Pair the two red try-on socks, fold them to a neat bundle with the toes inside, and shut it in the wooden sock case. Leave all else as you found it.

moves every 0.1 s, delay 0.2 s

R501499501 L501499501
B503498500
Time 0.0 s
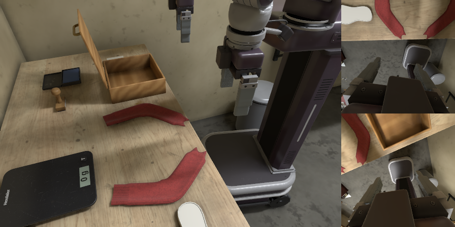C541 R511581447500600501489499599094e542467473 L535582360500600500489500599094e561464384

B512493500
B523487500
B534481500
B543475500
B549471500
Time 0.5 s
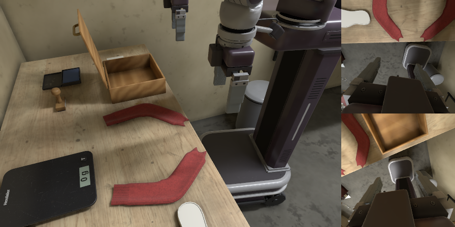C541 R504580450500600501489499599094e537467475 L529582363499600500489500599094e556464386

B553470499
B554469499
B553470500
B549472500
B542476500
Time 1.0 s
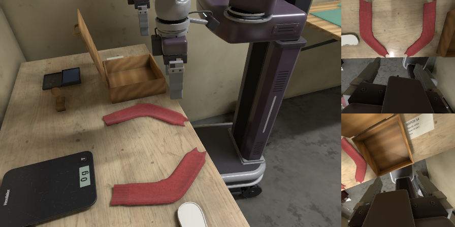C541 R474581463500600501490499599094e509467488 L499582376500600500489500599094e528464399

B533481500
B523487500
B511493500
hold
hold
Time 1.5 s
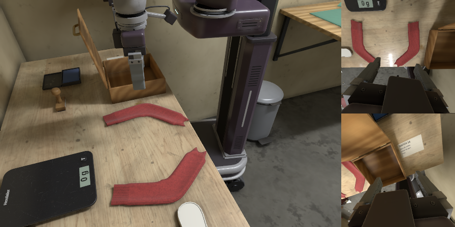C541 R454581472501600501490499599094e487467497 L479582385500600499489501599094e507464408

hold
hold
hold
hold
hold
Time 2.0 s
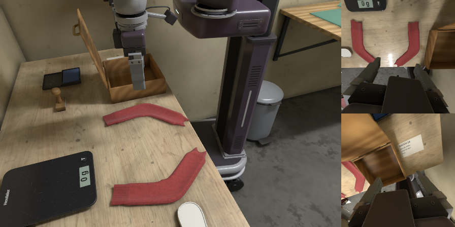C541 R455581472500600501490499599094e486467497 L480582384500600500489500599094e506464409

R502499507 L497503502500505500494
R501499515 L491509504500512500478
R500500529 L482517508500522500500
R500500540 L474524511500531501480
R500499549 L469530514500537501500
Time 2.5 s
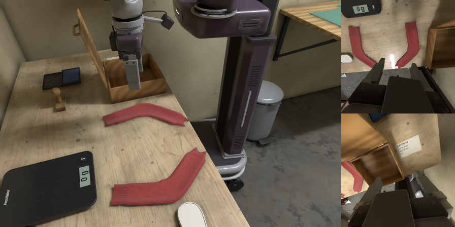C541 R455581476500600501490499599094e486466499 L477585385500600500502500600072e503466408

R501499555 L467533515500541501480
R501499557 L468534514500543501500
R501499557 L470535512500542501500
R502500553 L473536511500534501500
R502500546 L477535510500525501500
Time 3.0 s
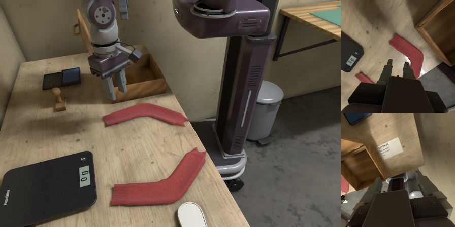C541 R454581503501600499490501599094e487463513 L459603392501600500568499573032e485480406

R501499533 L484527507500516502500
R501499520 L491517503500510502497
R501499510 L497507501500505501497
hold
R501499501
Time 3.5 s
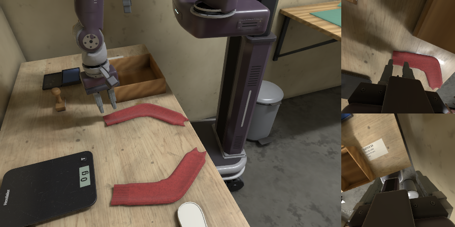C541 R455581521501600500490501599094e487461524 L450617395501600500590499544029e474495406

hold
hold
hold
hold
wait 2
R502499501 L501498501
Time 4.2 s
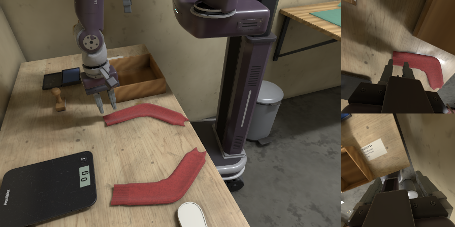C541 R455581522501600500490500599094e487461524 L450617395500600500590500544029e473495406

hold
R501499500
hold
L501501500
L503506500
L504512499
L504520499
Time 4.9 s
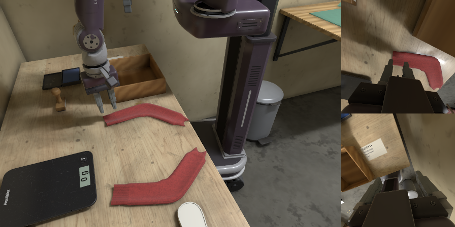C541 R455581521501600500490500599094e487461524 L450617395500600500590500544029e473495406

L504524500
L503520500
L502512501
L501505501
hold
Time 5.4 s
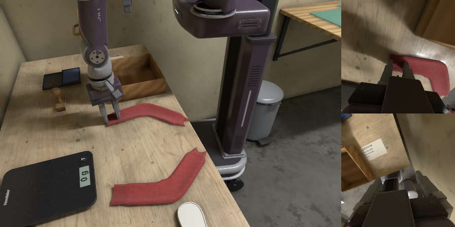C541 R455581521501600500490500599094e487461524 L452628395501600500590499544029e471504404

L501502500500501500500
hold
L501501501500500500500
hold
hold
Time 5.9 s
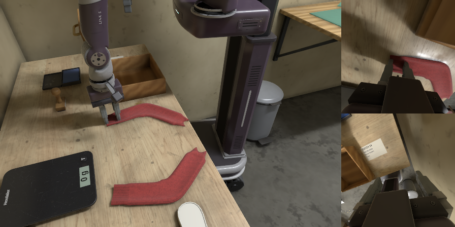C541 R455581522501600500490500599094e487461524 L452629395500600500590500543029e470505404

L503501501500500500493
L504501502500500500490
L506501503500500499490
L506501503500500499491
L506501503
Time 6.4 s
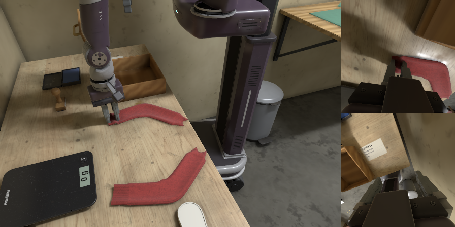C541 R455581522501600500490500599094e487461524 L452629395499600499590501544019e471504404

L506501503501500500493
L506501503501500500495
L506501502
L505500502
L504499502
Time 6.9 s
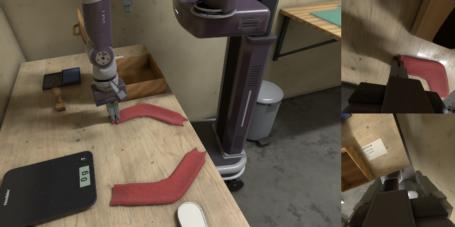C541 R455581522501600500490500599094e487461524 L454629396499600500590501544004e471504404

L504494502
L507486503500500500490
L513475505
L519466508500498499500
L526460510500493499500
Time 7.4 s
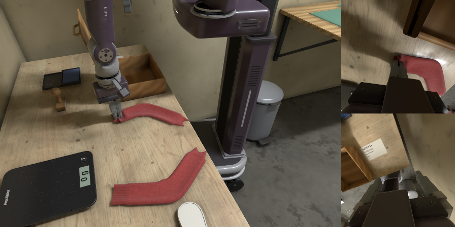C541 R455581521501600501490500599094e487461524 L456626397499600500590501544004e472501405

L531458511500489499500
L534458510501486499500
L535459509501483499500
L534464507501473495500
L532468505501463491500
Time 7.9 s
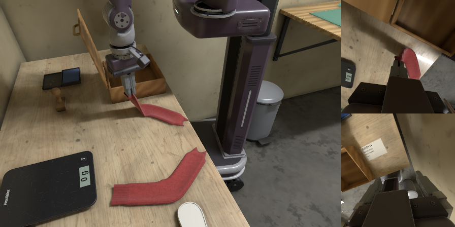C541 R455581522501600500490500599094e487461524 L470605402499600500582501557004e486480410

L529471503501456489500
L528472501501453489500
L528472497502453489500
L528471493501454491500
L529468482498457496500
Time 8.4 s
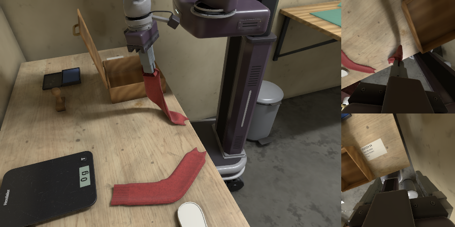C541 R455581522501600500490500599094e487461524 L486588404511599505527493596004e501466415

L530465472495460501500
Re501500500 L532466464493462503500e538481512
Re502500500 L532471460493463503500e527484508
L533481456494465501500e517492497
L535490453496467499500
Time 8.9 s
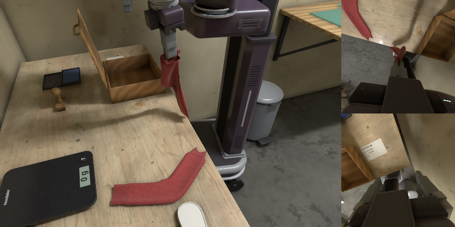C541 R455581522501600500490500599094e487461524 L502571393506599510452495587004e521455418

L536496452497469498500
L537500451497470498500
L538501451496470499500
L538501452496471499500
L535502455497473499500
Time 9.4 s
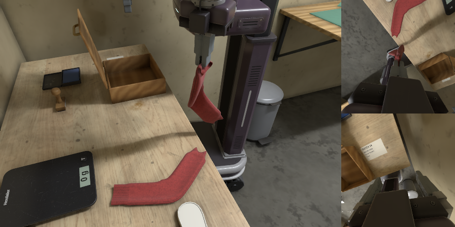C541 R455581521501600500490500599094e487462524 L521565368500600505410498544004e528455410

L531502460497475499500
L523501470497481498500
L515500482498488499500
L507499492
hold
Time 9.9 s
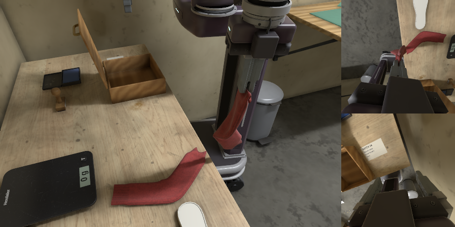C541 R455581521501600500490500599094e487462524 L538567347499600501400499500004e534460396

hold
hold
hold
L501499501500499500500
hold
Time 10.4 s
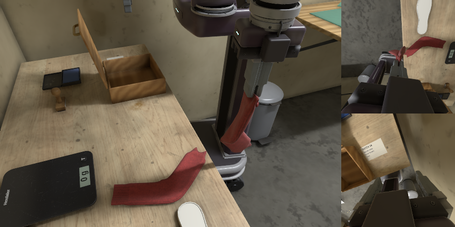C541 R455581521501600500490500599094e487462524 L540567344500600500400500495004e535461395

hold
hold
hold
hold
hold
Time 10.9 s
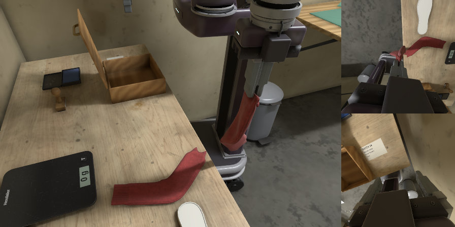C541 R455581521501600501490500599094e487462524 L540567344500600500400500495004e535461395

hold
hold
hold
hold
hold
